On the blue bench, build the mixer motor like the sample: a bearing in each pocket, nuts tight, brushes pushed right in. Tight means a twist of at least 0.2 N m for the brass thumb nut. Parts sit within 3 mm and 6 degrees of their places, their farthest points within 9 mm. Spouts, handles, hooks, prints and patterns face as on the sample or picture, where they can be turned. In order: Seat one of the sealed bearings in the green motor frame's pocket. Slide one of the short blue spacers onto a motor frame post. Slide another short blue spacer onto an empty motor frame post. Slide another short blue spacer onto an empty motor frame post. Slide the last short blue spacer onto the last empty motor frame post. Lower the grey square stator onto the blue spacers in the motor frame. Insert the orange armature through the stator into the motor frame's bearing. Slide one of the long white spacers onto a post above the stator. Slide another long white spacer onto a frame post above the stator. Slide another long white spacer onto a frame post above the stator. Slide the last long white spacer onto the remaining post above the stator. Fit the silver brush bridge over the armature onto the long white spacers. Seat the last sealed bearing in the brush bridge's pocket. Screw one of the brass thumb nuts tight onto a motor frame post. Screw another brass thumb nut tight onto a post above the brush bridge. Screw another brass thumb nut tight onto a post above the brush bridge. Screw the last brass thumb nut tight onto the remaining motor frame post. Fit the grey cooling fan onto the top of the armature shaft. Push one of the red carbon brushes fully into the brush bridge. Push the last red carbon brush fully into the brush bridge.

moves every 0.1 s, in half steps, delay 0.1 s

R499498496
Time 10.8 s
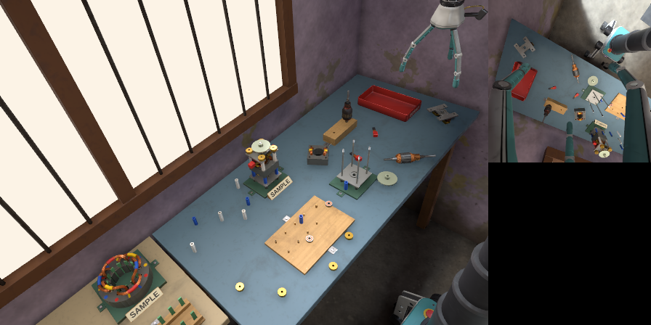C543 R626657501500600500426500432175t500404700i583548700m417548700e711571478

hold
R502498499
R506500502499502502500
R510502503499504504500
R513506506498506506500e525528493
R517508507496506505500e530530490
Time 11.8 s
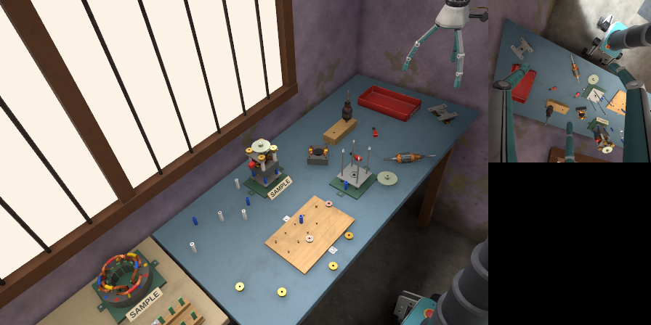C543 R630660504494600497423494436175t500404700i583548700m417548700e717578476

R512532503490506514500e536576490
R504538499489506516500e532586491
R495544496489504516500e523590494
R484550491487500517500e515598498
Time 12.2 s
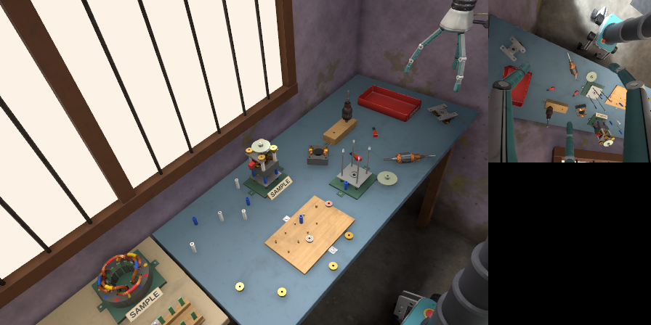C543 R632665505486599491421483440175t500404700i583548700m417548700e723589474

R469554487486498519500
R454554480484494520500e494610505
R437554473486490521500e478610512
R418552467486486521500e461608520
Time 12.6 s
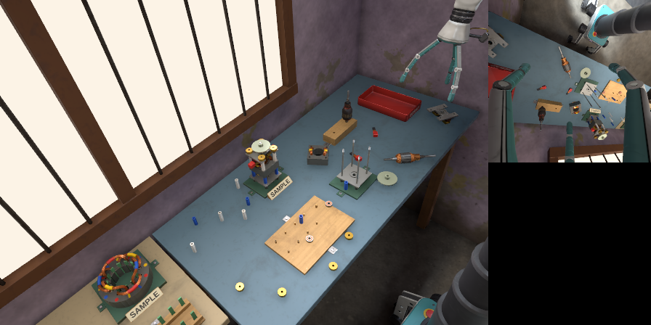C543 R627675502475595483424470442175t500404700i583548700m417548700e725606474

R403550461486482519500e450598523
R391544451488478519500e436588527
R381538444490474520500e424578530
R371530435492470519500e411570534
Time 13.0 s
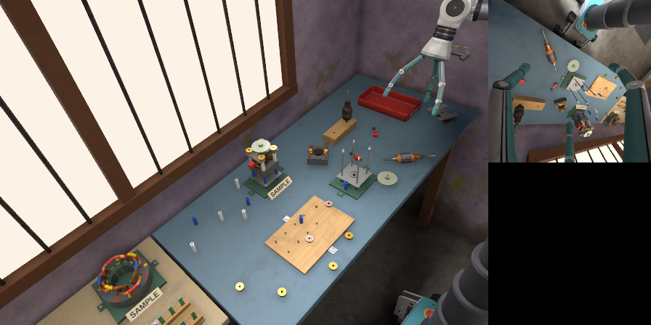C543 R611684496466590471435456438175t500404700i583548700m417548700e716625478

R363520428493466517500e397558538
R361510421498462514500e384548539
R360502417502458513500e376532538
R365496412505456512500e372518537
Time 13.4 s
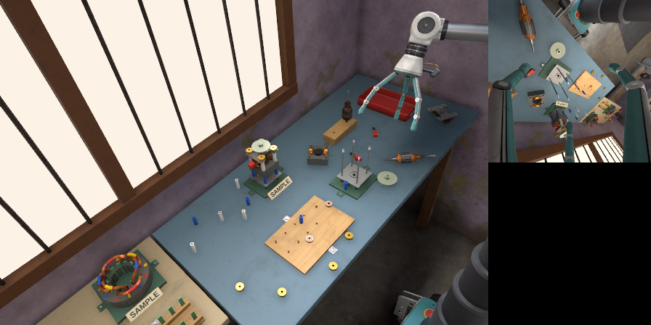C543 R588688483464584460454447429175t500404700i583548700m417548700e697637485

R372490410510456509500e368500536
R380486411513456506500e367482534
R390482413517454505500e367470527
R401482419520454504500e368458522
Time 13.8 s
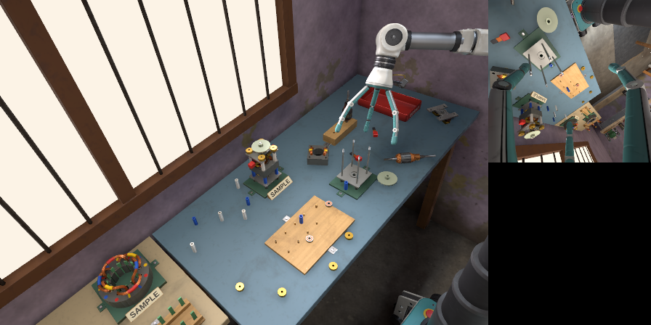C543 R565687468471585455478449417175t500404700i583548700m417548700e673638492

R412482424523456500500e375450515
R424482432525460499500e378438510
R434484441528462498500e388430505
R446486451530464498500e398426499
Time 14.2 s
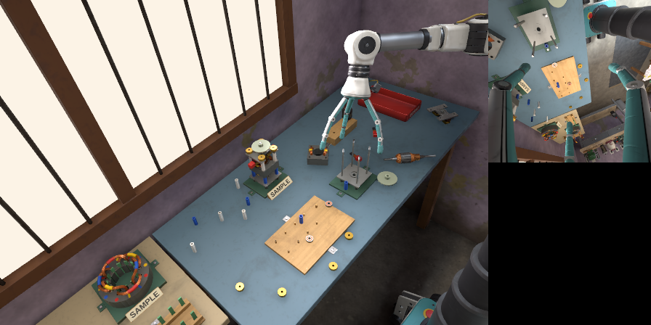C543 R549685455483590460502460409175t500404700i583548700m417548700e649630495

R453486461530466496500e408426494
R461488470530468496500e414430487
R466488480528472496500e423432484
R471490485528476496500e432434482
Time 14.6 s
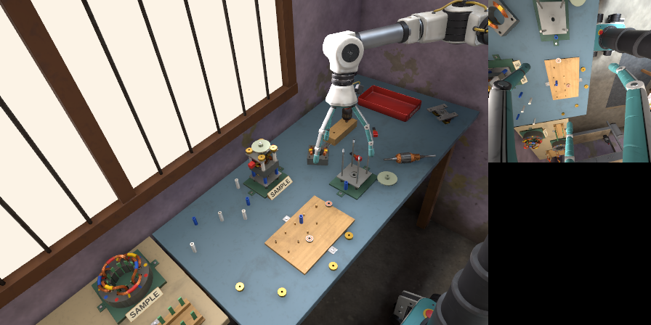C543 R541684449492596474521476405175t500404700i583548700m417548700e631617494

R478490491526480495500e446434484
R480490496524482495500e453442482
R485490500522484496500e463450485
R487490500518488497500e469460485
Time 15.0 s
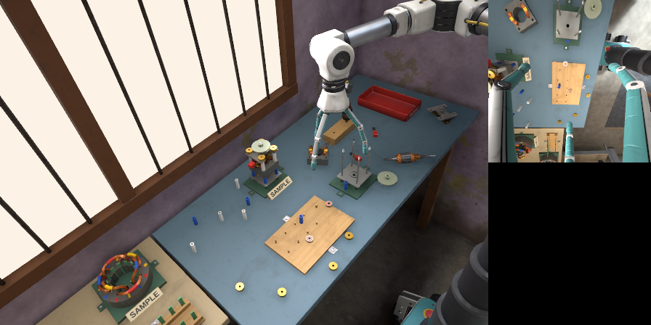C543 R537683449498599489534490406175t500404700i583548700m417548700e620605491

R492494500515490498500e480472490
R494492500511494499500e486476492
R496494501506496500500
hold
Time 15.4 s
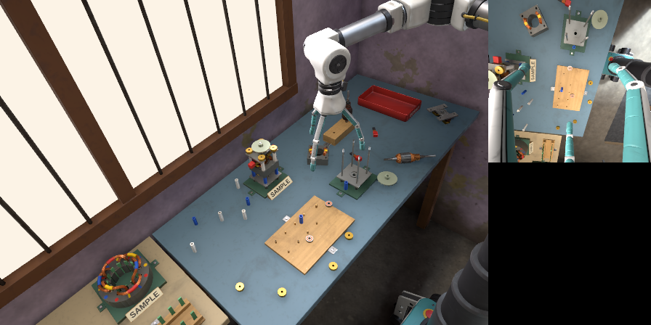C543 R535681450499600499540499408175t500404700i583548700m417548700e615599489

hold
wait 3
R500496494
hold
hold
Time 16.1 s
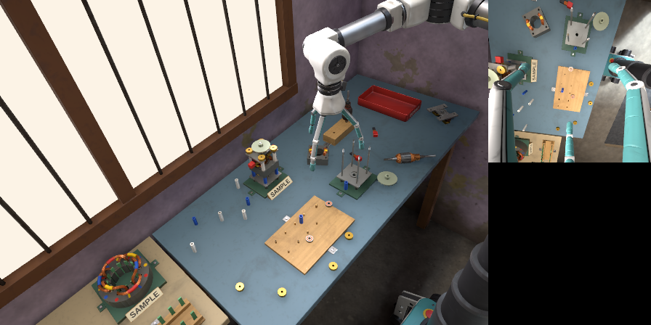C543 R535681450500600500540500409175t500404700i583548700m417548700e615598488

hold
R501498496
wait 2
R499508496t500505500i495497500m505497500
R499520496t500511500i491495500m509495500
R499538496t500512500i490494500m510494500
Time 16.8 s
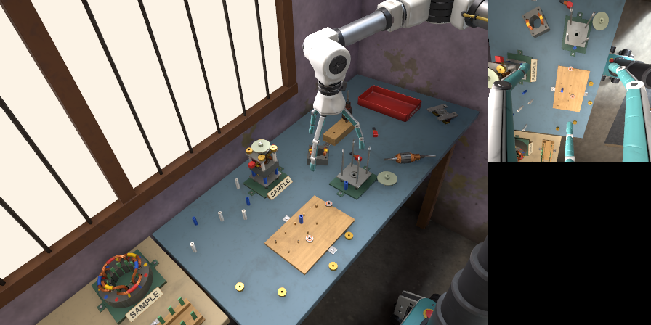C543 R535681450500600500540500409175t500405700i582547700m418547700e615598488

R501552496t500511500i491495500m509495500
R501566498502500499500t500511500i490495500m510495500
R501576498t500511500i491495500m509495500
R499582496t500511500i491494500m509494500
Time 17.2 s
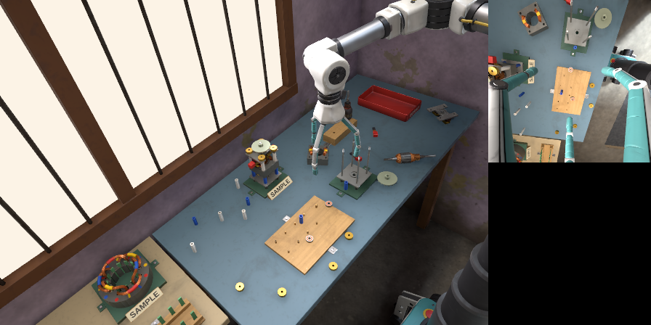C543 R535690450500600500541500409145t500421700i568540700m432540700e614602488

R499582496t500511500i491494500m509494500
R501572496t500511500i490494500m510494500
R501560498t500511500i490495500m510495500
R499542498t500511500i490495500m510495500
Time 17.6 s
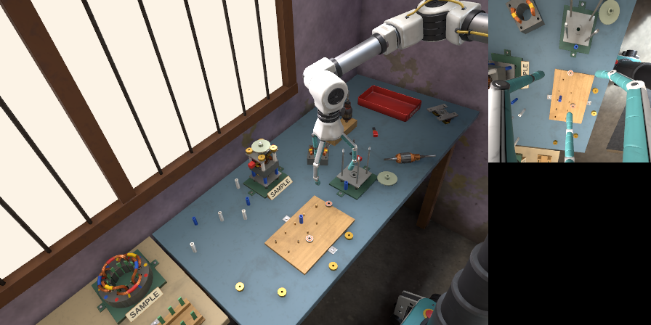C543 R535704450501600500540500409116t500436700i556532700m444532700e612610487

R499532496t500511500i490494500m510494500
Rt500511500i490494500m510494500
Rt500512500i490494500m510494500
R501500498t500512500i490494500m510494500
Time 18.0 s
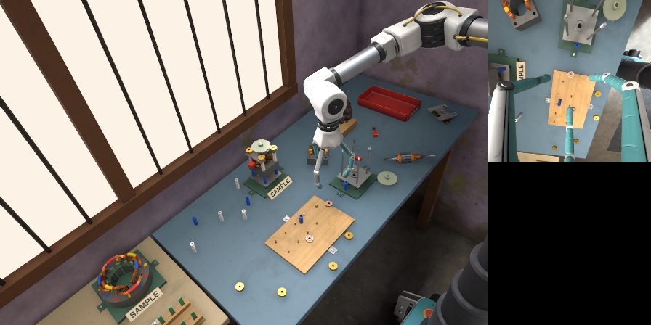C543 R535711450500600500541500409087t500451700i543525700m456525700e612614486

Rt500512500i490494500m510494500
Rt500512500i489494500m511494500
Rt500513500i489494500m511494500
Rt500506500i490494500m511494500
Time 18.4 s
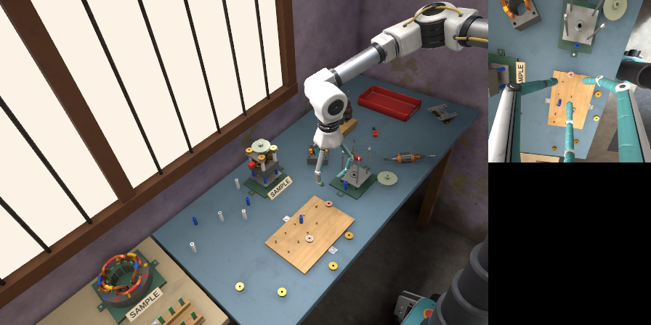C543 R535711450500600500541500409057t500467700i531518700m469518700e612614486

Rt500505500i495497500m505497500
Rt500503499i497498499m503498499
Rt500510498i491495497m509495497
Rt500501500i499499500m501499500
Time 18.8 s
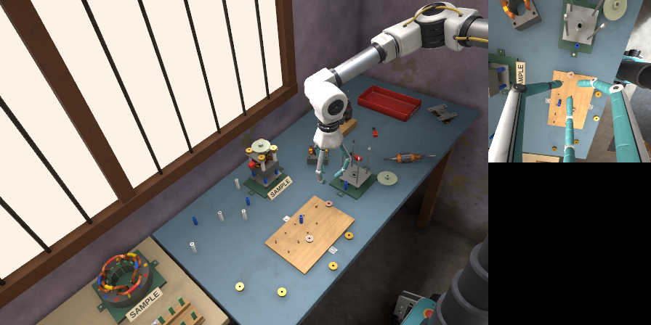C543 R535711450500600500540500409037t500476700i522512700m479512700e612614486

hold
hold
hold
hold
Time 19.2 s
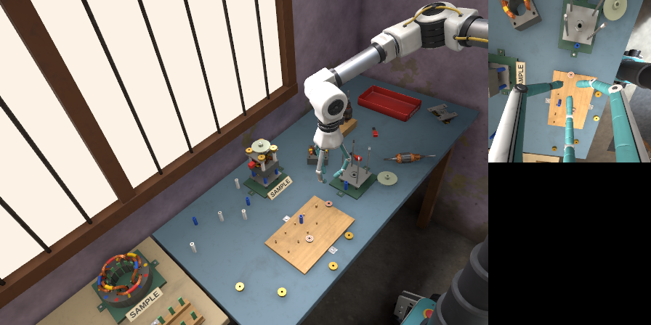C543 R535711450500600500540500409033t500477700i520511700m480511700e612614486

hold
R501514496
R501536496
R504570495
R503594497
R506608495
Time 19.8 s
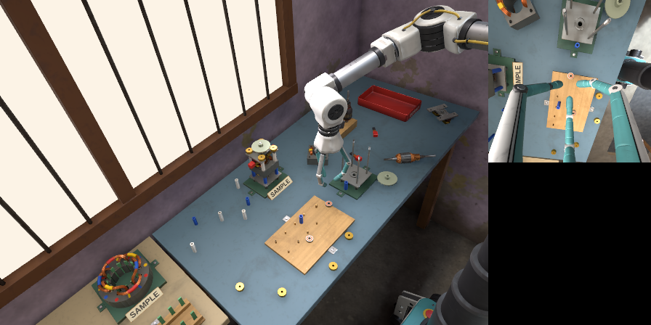C543 R535717450500600500540500409033t500477700i520511700m480511700e611617486

R506606495e496554484
R504586493
R504560495
R501532496
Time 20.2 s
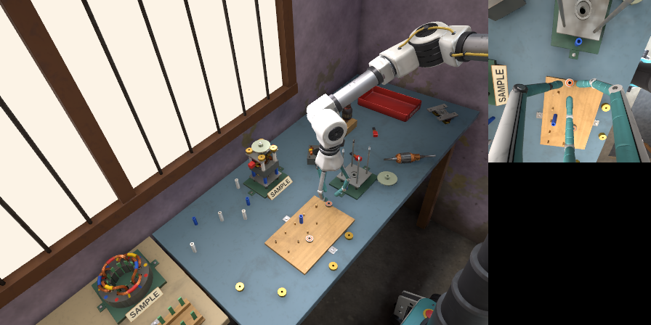C543 R536735449501600500540500409033t500477700i520511700m480511700e610627483

R501512498499500502500
hold
hold
hold
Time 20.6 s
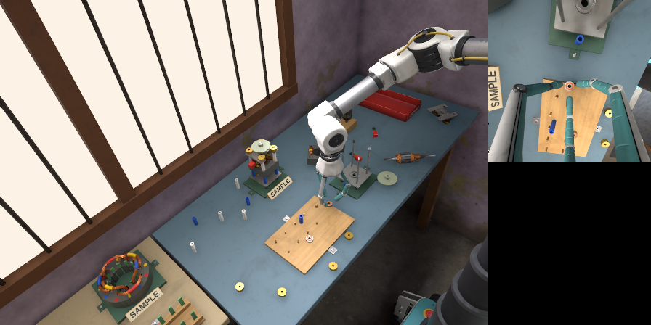C543 R536739449500600500541500409033t500477700i520511700m480511700e610629482

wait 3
R499510498
R499522498
R499530496
R499526498
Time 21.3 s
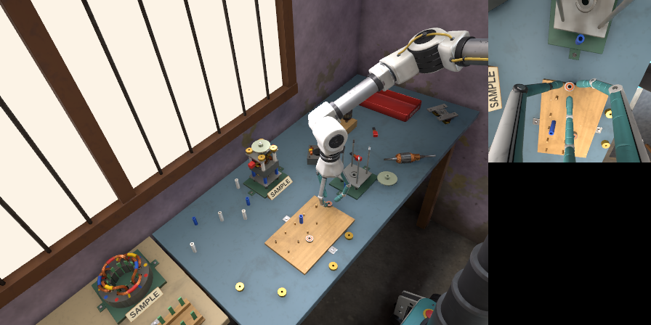C543 R536741449500600500541500409033t500477700i520511700m480511700e610630481

R499516498
hold
hold
hold
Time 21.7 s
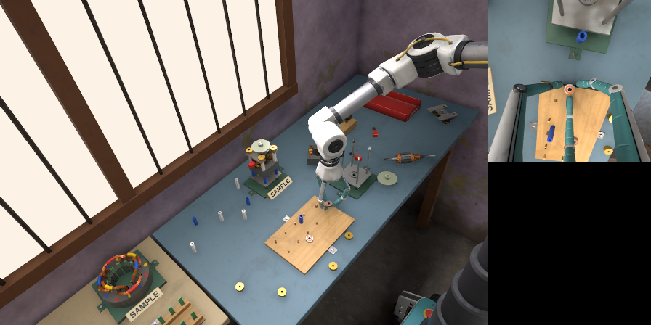C543 R536745449500600500541500409033t500477700i520511700m480511699e609632480

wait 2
Rm499501500
R502498501
hold
R501498498
hold
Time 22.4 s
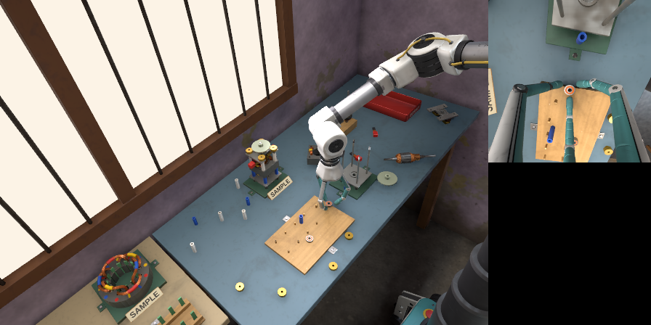C543 R536745450500600500540500409034t500477700i520511700m479512699e610632480

Rm501500500
hold
R501500498t500505500i495498500m504498500
hold
Rt500505500i495498500m504497500
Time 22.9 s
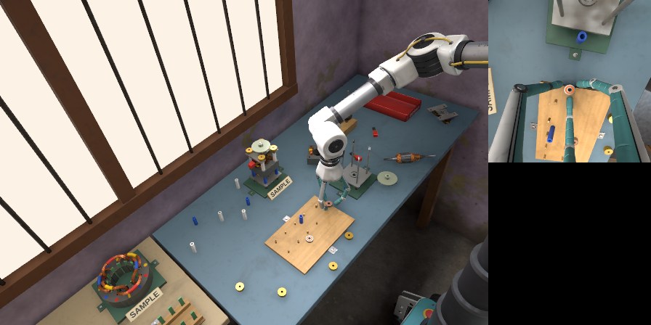C543 R536745449500600500541500409032t500478700i519511700m480512699e610632480

Rt500505500i496497500m504497500
Rm504497500
Rt500501500i499499500m501500500
R501492496t500506498i493496498m506496498
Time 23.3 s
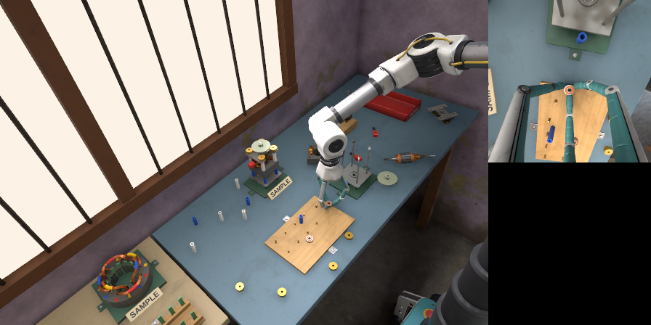C543 R536745450500600500540500409022t500483700i514508700m484509699e610632480

R501478498t500511496i487493495m513493496
R505452504501498498500t500514494i483490492m517490493
R513424512500494500500t500509497i489493495m511494496
R528402525500490500500t500507498m511493496
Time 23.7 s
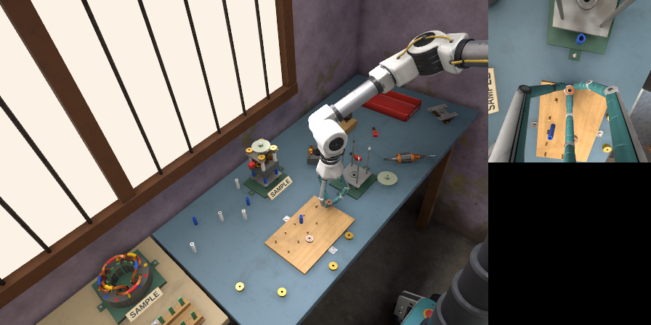C543 R536742450500600500541500409018t500485699i513508699m485509699e610631481

R543384540500484500500
R552374549500480500500
R557370554501480498500
R562378558501478498500t500510497i487493495m513493495e585422544
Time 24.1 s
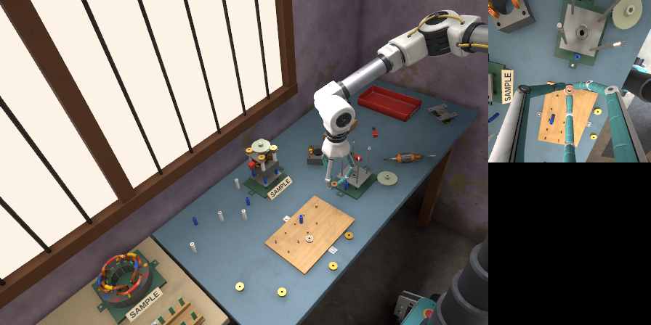C543 R542723456499600500548500412019t500485699i513507699m485508699e619619489

R570392567501474498500t500511496i486492494m515492494
R578426573501470498500t500512496i484491494m517491494
R583470579501470498500t500508498i489494496m511494496
R570520567501474498500
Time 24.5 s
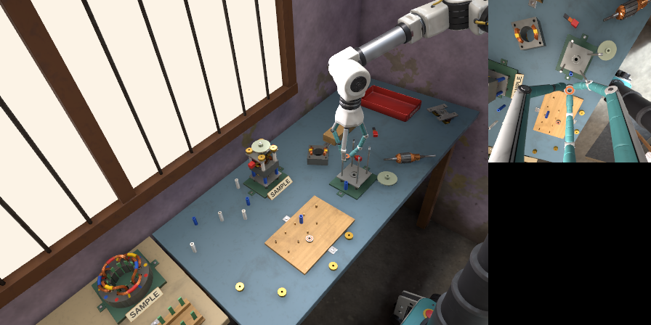C543 R554704468500600501561501421018t500485699i513508699m486509699e635607496

R543560540
R515572513
R501564498
R497540495
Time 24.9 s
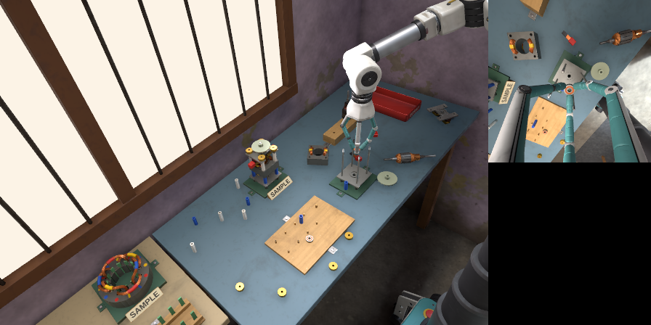C543 R564711477500600500570500428019t500485699i513508699m485508699e645610498

R499520496500500500500
hold
hold
hold
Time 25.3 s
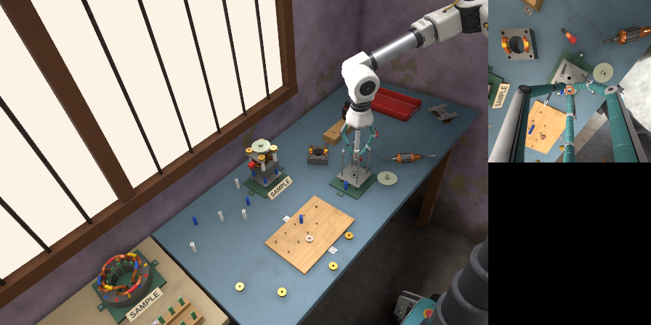C543 R564717477500600500570500428019t500485699i513508699m485508699e644613498

hold
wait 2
R501512496499500502500
R501532496498500501500
R501560496498500501500e497530495
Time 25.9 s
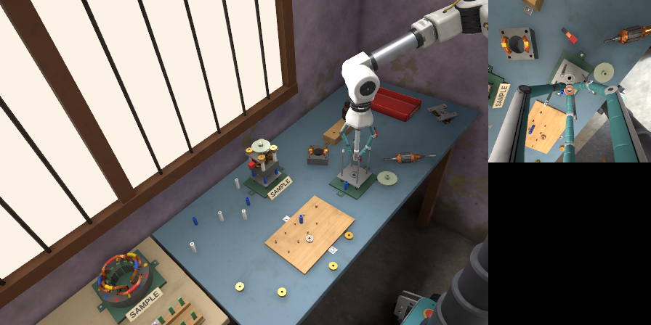C543 R563718477500600500570500428019t500485699i513508699m485508699e644613498

R501578498e488536492
R499582498
R501574498
R501552496
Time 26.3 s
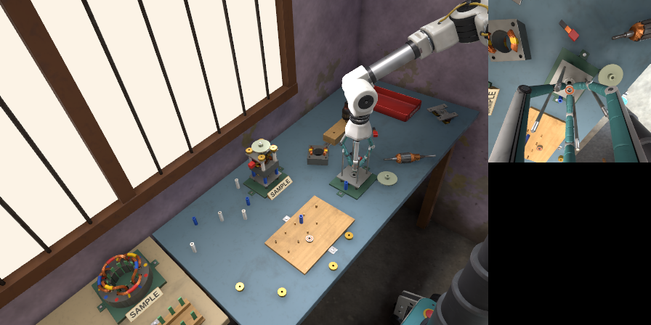C543 R564731477500600499570499428019t500485699i513508699m485508699e642619497

R501532498
R499516498
hold
hold
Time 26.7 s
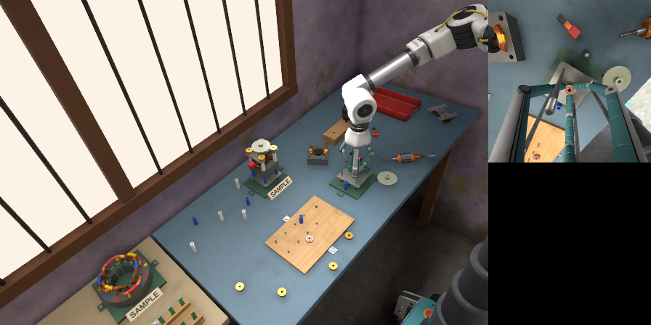C543 R563737477500600499570500428019t500485699i513508699m485508699e641623496

Rt500506498i491494497m510495497
Rt500502499i497498499m503498499
R501498498t500499500i501500500m499500500
Rt500499500i501501500m499501500
Rt500498500i502501500m499501500
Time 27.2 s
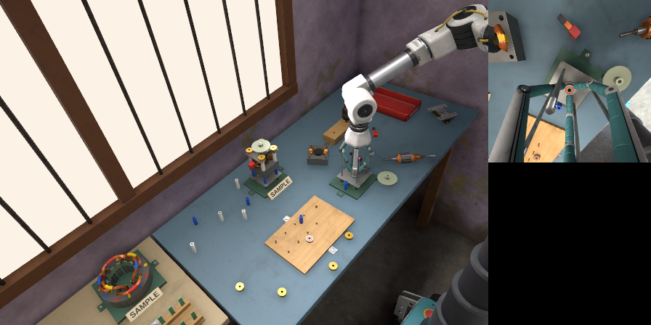C543 R563737477499600499570500428020t500484699i513508699m484509699e640623495

Rt500498500i502501500m499501500
Rm499501500
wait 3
R499496496
R499490496
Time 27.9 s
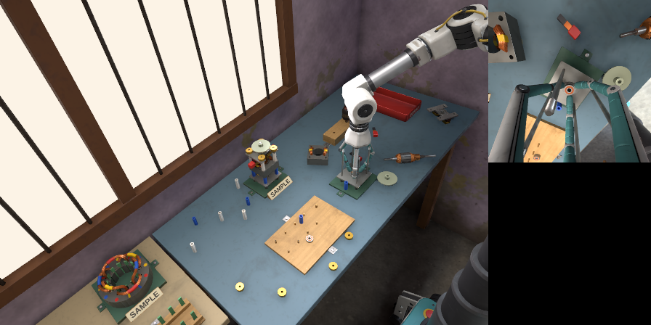C543 R564737477499600499570500428026t500481699i516509699m482510699e641623496

R499484496
R499482496502500499500
R499482496
hold
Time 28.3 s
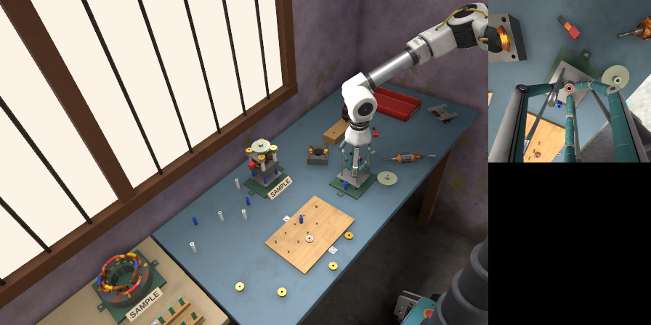C543 R563735476500600499570500428026t500481699i516509699m482510699e641622496

Rt500499500i501501500
hold
Rt500499500i501501500
hold
Rt500502500i499499500m502499500
Rt500508500i494496500m507496500
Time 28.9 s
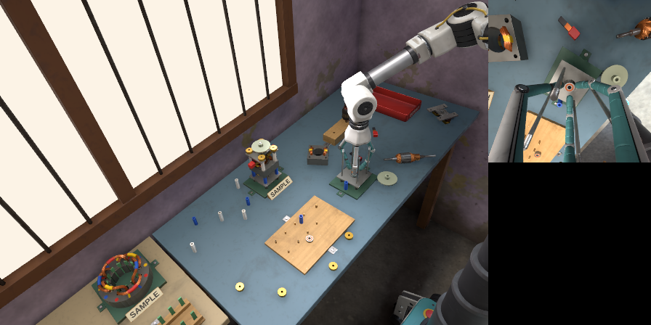C543 R563734476500600500570500428027t500480699i517510699m483510699e640622496

R501500498t500501500i500499500m501499500
Rt500511496i486492495m514492495
R501502498t500502500i499499500m501499500
R499506498t500502501i499499501m502499501
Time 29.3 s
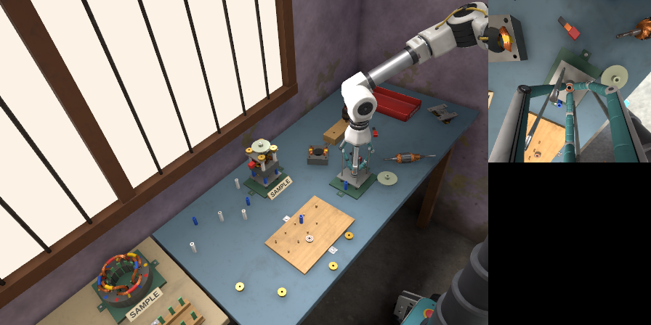C543 R563735476500600500570500428007t500489697i508505697m492505697e640622496

R499514496t500499503i501501503m499501503
R499518496t500503501
R501522496t500515494i481490492m518489492
R501526498t500521491i475486488m525485488
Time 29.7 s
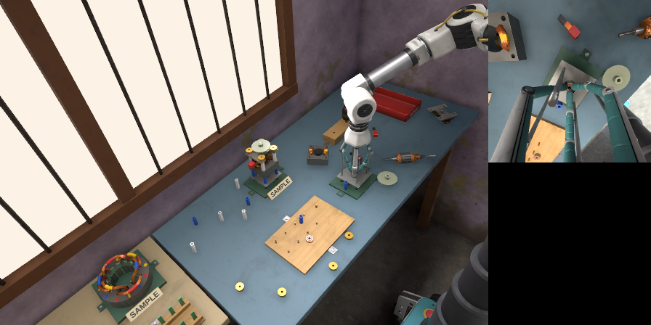C543 R563736476500600500569500428007t500490700i509505699m492505699e640623496

R503530497t500511496i489494496m511493496
Rt500510497i489495496m512495496
Rt500515495i483492493m517491493
Rm518491492
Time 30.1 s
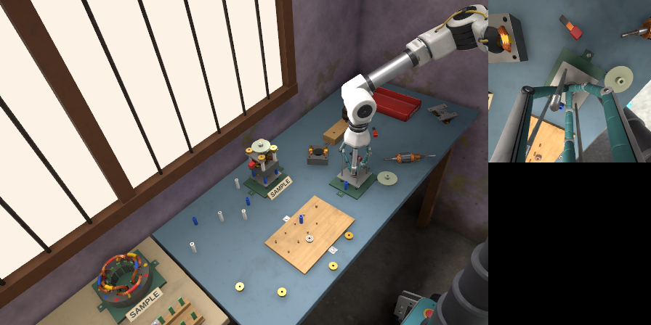C543 R563737477499600501569501428000t500493697i504501696m496501696e640624495

Rt500516494i482491492
hold
R506524493
R506510493t500509497i489496496m511495496
R506496493t500496500i503503501m497503501
R506478493t500488502i513509503m487509503
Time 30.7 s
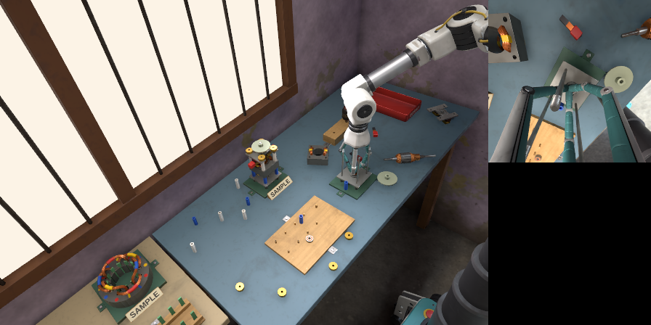C543 R563737477499600500569501428000t500493697i504501696m496501696e640624495

R506460493t500487502i513509503m486509503
R502428494
R501406496
R499380498e523436513
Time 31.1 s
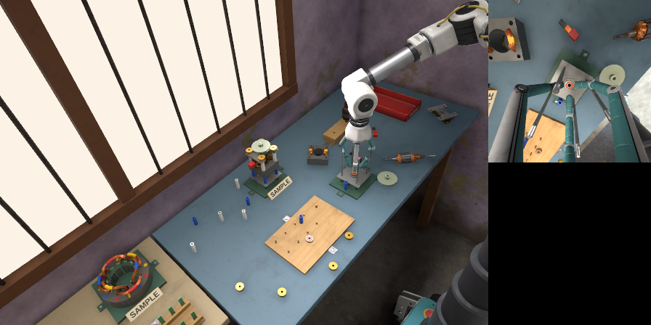C543 R563730476500600500570500428027t500479699i517509699m483509699e641621496

R497366495503498497500e514430510
R482378478513488483500e449426495
R463414456527476464500
R445478440538466449500
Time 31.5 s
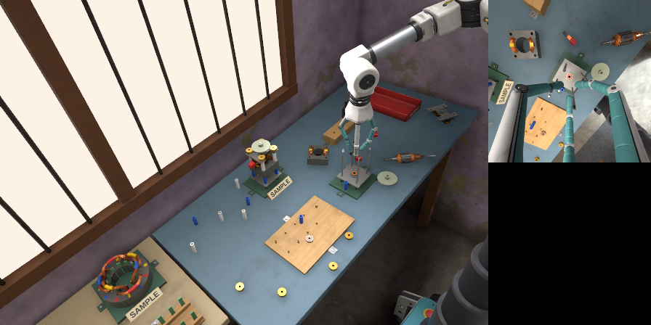C543 R563708475504600504572500431028t500479699i518510699m482510699e642609498

R438536436542462442500
R447590440536468448500
R460618453529474458500
R474622467521482471500
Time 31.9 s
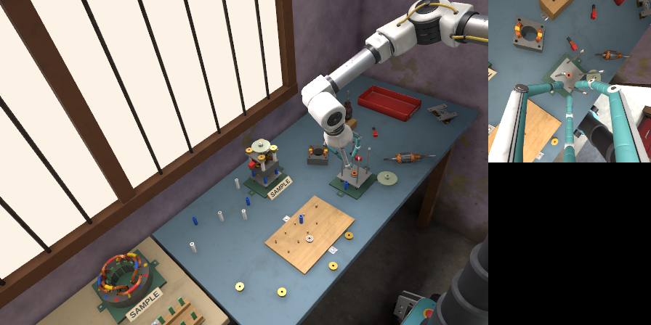C543 R554715467532590529583488446028t500479699i518510699m482510699e606608483

R484610477515486477500
R490582485508490486500
R493556488507494492500
R496530493503496497500
